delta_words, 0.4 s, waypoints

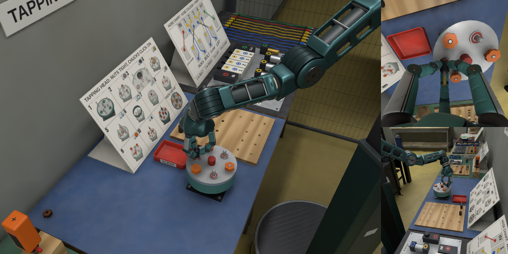R 14 733 691, 0 100 0, 39 0 -92, 13, tips 0 -14 152, 13 8 152, -13 8 152. Base. Camera 846, 0 68 73, 100 1 0

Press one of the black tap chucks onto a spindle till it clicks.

R right 1 down 2 tipaway 0 open 5t500497499i502502499m498502499 B500500500
